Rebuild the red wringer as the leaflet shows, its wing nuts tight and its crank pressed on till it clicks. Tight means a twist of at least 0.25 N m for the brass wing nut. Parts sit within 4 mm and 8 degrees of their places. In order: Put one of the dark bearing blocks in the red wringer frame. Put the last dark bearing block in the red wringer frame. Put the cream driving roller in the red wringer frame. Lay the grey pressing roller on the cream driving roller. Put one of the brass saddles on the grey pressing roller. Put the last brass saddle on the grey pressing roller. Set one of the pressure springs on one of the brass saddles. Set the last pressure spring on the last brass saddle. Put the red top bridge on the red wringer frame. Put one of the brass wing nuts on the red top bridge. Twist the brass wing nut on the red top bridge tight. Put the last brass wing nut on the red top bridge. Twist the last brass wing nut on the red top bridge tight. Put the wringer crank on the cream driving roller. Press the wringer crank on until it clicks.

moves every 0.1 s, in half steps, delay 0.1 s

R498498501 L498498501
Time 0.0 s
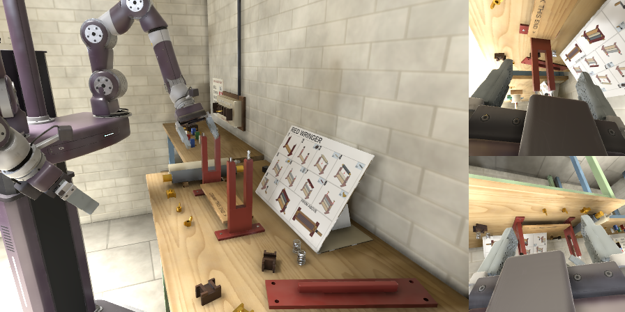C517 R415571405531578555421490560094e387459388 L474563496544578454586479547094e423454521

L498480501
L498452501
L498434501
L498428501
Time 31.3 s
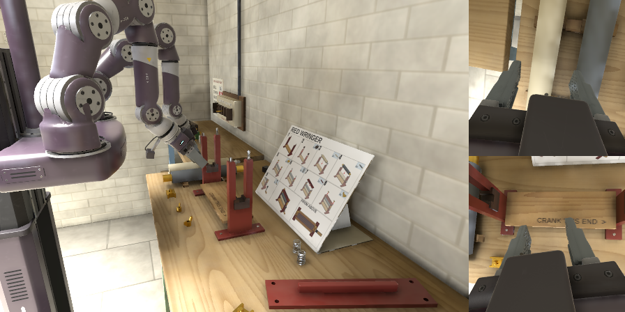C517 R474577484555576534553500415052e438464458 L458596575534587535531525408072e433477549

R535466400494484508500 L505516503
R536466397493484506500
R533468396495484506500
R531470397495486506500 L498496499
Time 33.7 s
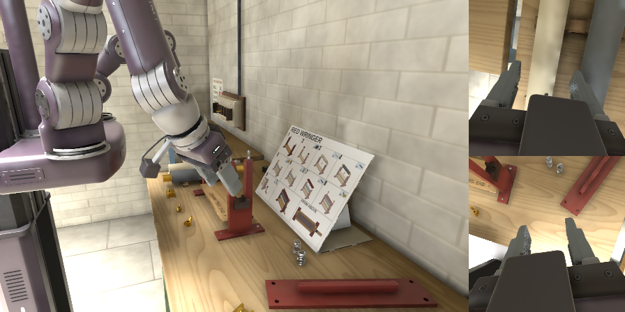C517 R496557388538584539571500430052e446449388 L459600576533586538531528409072e433482547

hold
R496498501 L496498499
R497500503
hold
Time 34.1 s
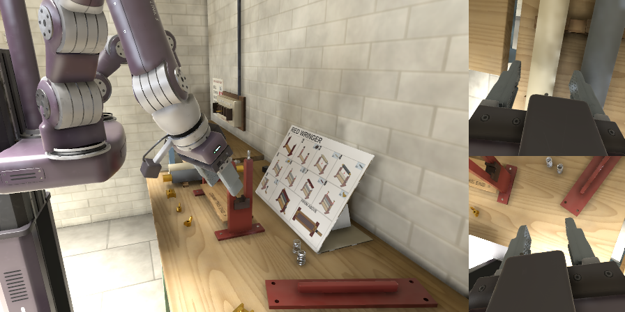C517 R496557388538584539571500430052e446449388 L459600576533586538531528409072e433482547

R498498501 L498498501
hold
hold
L500514506498500501500
L502530514
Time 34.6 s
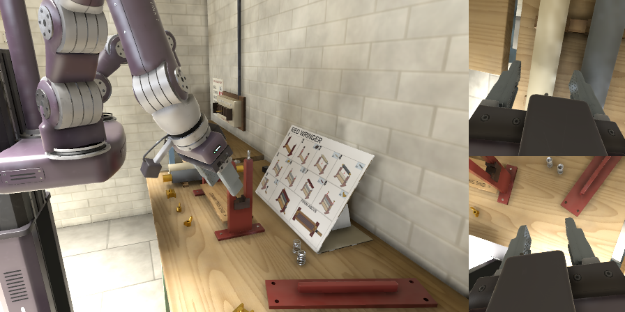C517 R496557389538584539571500430052e446449388 L459600576533587538531528409072e433483548

L503536518498500501500
L502532514
L503528511
L502526508
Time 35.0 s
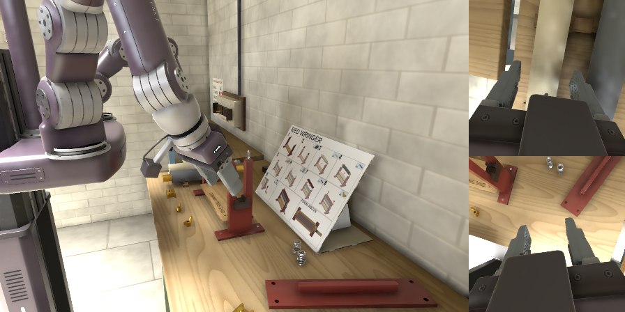C517 R496557389538584539571500430052e446449389 L460608579532587537531527409072e434490551

L502524508
L502520508499498498500
L502518506
L502516506500500500500
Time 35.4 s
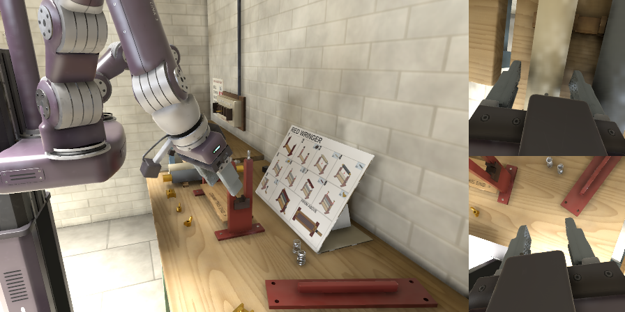C517 R496557389538584539571500430052e446449388 L461613581532587537532527409072e435495553

L501512504
L501508504
L499504502
hold
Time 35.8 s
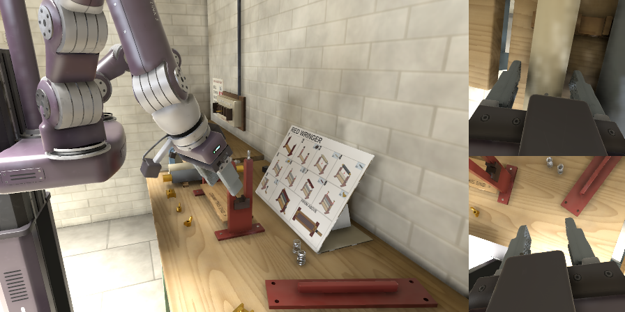C517 R496557389538584539571500430052e446449388 L462616582532587537531527409072e436497553

hold
hold
L498498501500500500468
hold
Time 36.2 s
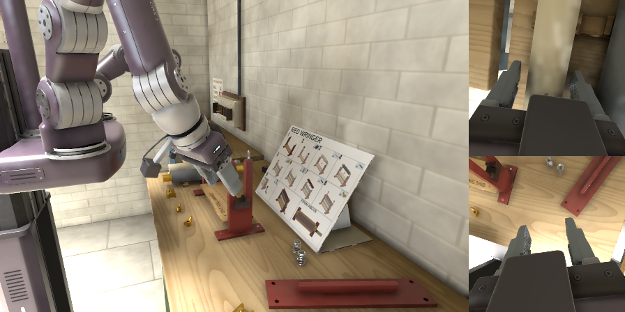C517 R496557389538584539571500430052e446449388 L461616582532587537531527409058e436497553

hold
hold
L498486501
L498464501
L503434497502504499500
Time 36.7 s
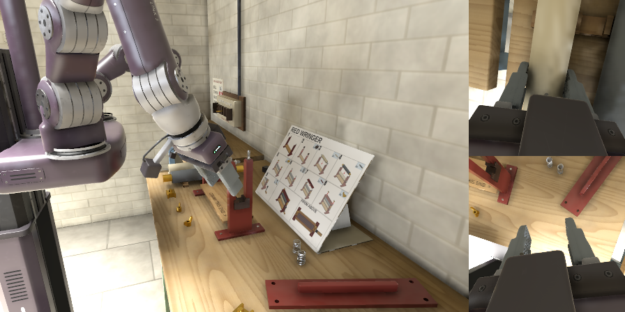C517 R496557389538584539571500430052e446449389 L461615582532588536531526409052e435495553

L508404491504512499500
L514392483505520496500
L523386479507526494500
L529392470507530496500
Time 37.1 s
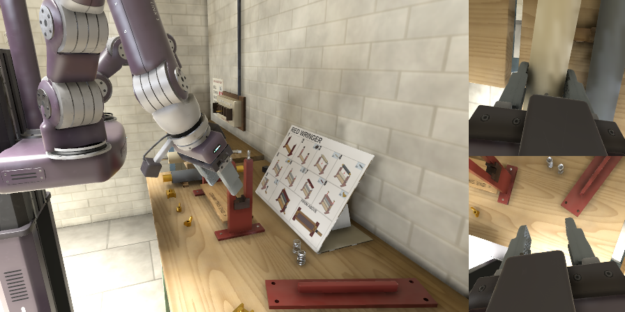C517 R496557389538584539571500430052e446449388 L463597579537587534522528406052e430477547

L535390464507534496500
L535396458509536495500
L534402454509538495500
L534412448507538496500
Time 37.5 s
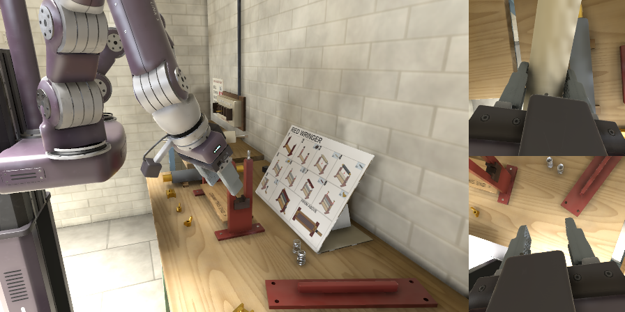C517 R496557389538584539571500430052e446449389 L470576571546584528498533405052e423461537

L534418446507538496500
L534424440507538496500
L531430436505538496500
L532434434505540496500
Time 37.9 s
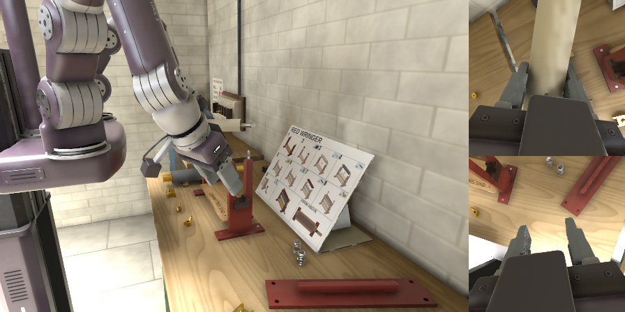C517 R496557389538584539571500430052e446449389 L478561559554582517473537411052e418452528

L531440430504540499500
L530444426502538499500
L528446420502538499500
L525454417502538499500
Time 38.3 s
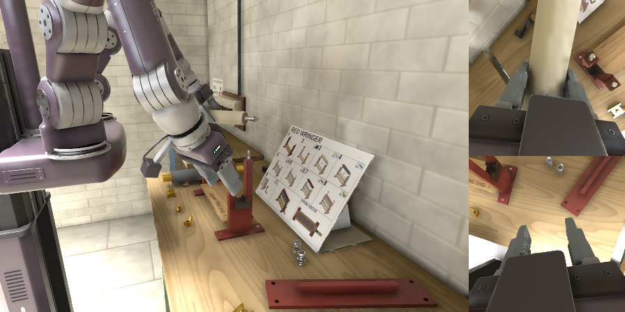C517 R496557389538584539571500430052e446449389 L484550544557582503448538423052e414446521

L524458413500538500500
L522464408498540501500
L520470400499540502500
L516478393499538502500
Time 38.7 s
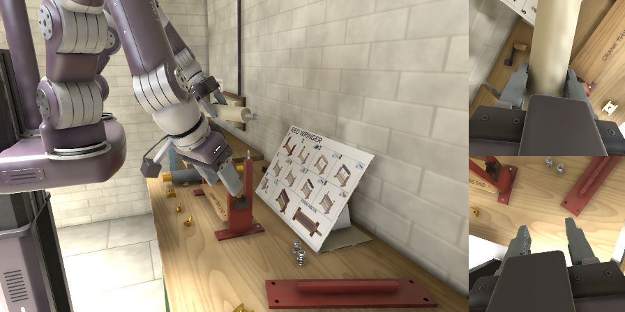C517 R496557389538584539571500430052e446449389 L489544528554583489430537439052e414445516

L512486388499536502500
L508496389498532501500
L501508393498528501500
L495518407498522501500
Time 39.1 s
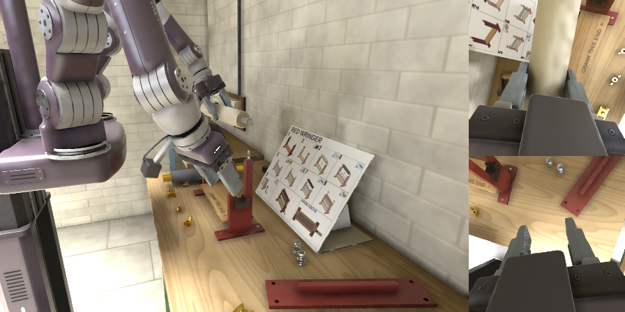C517 R496557388538584539571500430052e446449389 L492544502546585475415534460052e417445508

L491526428498516501500
L490530453500508500500
L491528476500504500500
L493520490
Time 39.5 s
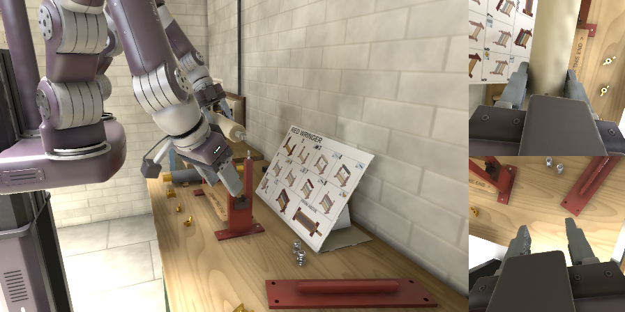C517 R496557388538584539571500430052e446449389 L491551488543585470411533468052e423448504

L495506497
R496498501
hold
hold
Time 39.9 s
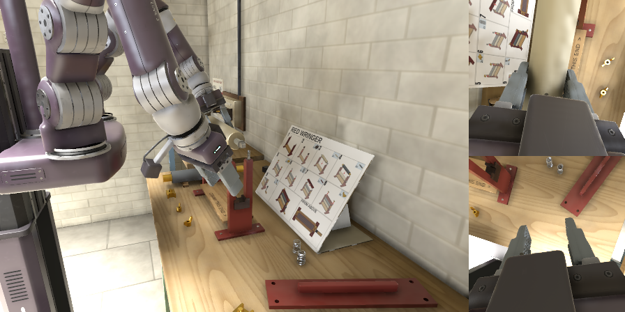C517 R496557388538584539571500430052e446449388 L491553488542585470411533469052e424449504

hold
L500514506501502498500
L503534511
L502542512502500499500
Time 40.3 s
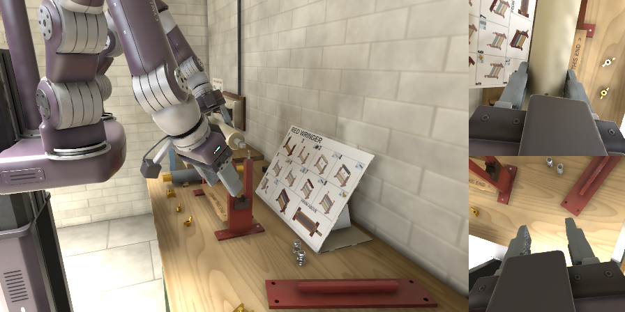C517 R496557388538584539571500430052e446449388 L491556488542585470411534470052e427451505

L498542507
L493546504
L492552502
L492558502
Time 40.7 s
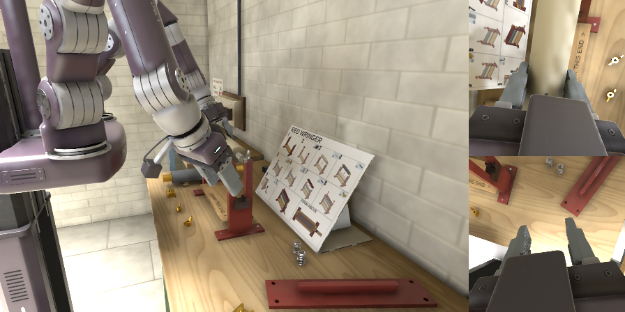C517 R496557388538584539571500430052e446449388 L492567489542585470411534470052e435458505

L494562502e542542502
L493562504e545550503
L495556504e539548503
L493546504
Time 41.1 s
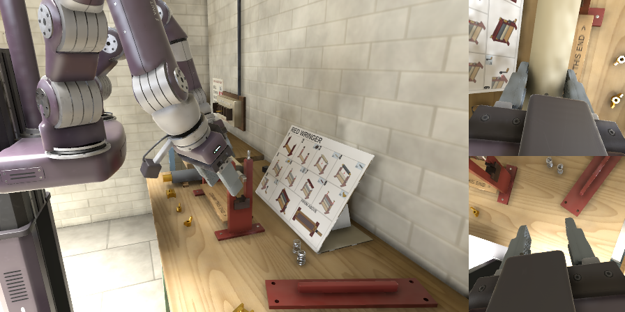C517 R496557388538584539571500430052e446449388 L492581489542585470411534470052e444468506

L494536502
L492526502
L494516502
L495512504
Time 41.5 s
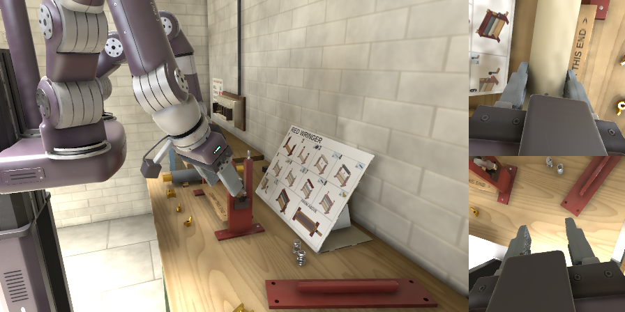C517 R496557388538584539571500430052e446449388 L492590489543585470411534470052e448474506

L497512503
L496512501
L496510501
L494506502
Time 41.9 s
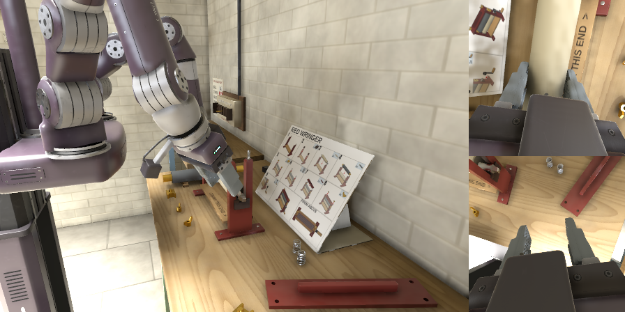C517 R496557388538584539571500430052e446449388 L492594489543585470411534470052e449478506

L496502501
L496498501
hold
hold
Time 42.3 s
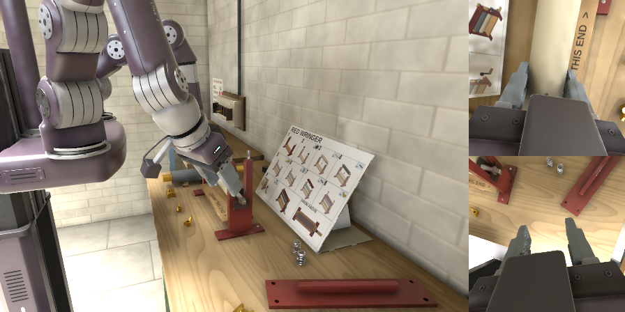C517 R496557388538584539571500430052e446449388 L492595489543585470411534470052e450479506

L497502503500500500520
hold
hold
hold
hold
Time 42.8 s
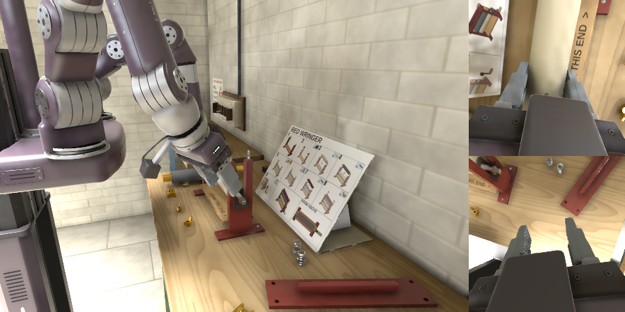C517 R496557388538584539571500430052e446449388 L492595489543585470411534470070e450479506

L498498501
hold
hold
hold
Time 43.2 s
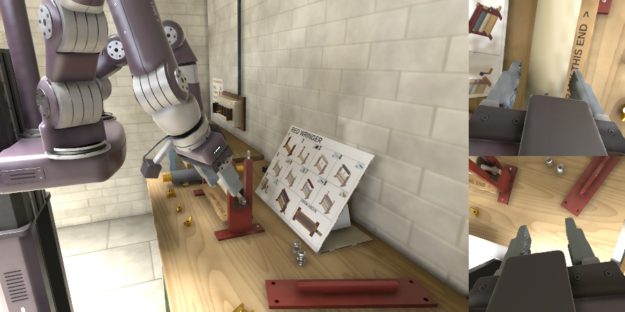C517 R496557388538584539571500430052e446449388 L492595489543585470411534470072e450479506

hold
L489478499
L480458496
L465444496500496500500
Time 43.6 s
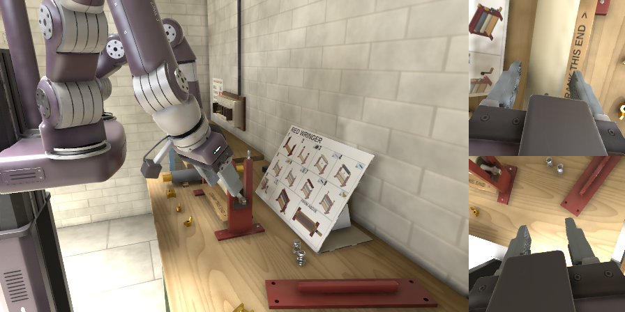C517 R496557389538584539571500430052e446449388 L490591489543585470411534470072e448475506

L449442499499488502500
L430460511497478505500
L417484523496470507500
L420498532494466508500
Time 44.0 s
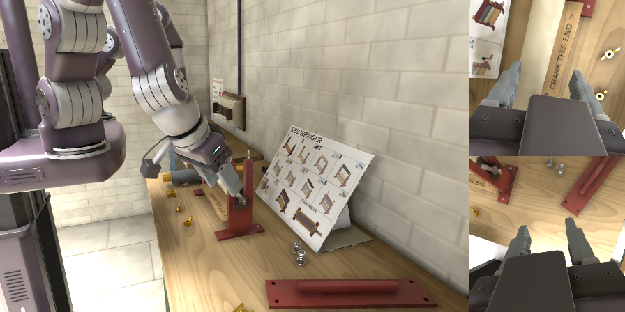C517 R496557388538584539571500430052e446449388 L477583491545586475416531457072e439465505

L430504538493464506500
L439508541493464506500
L446508541493462506500
L453508544495462506500
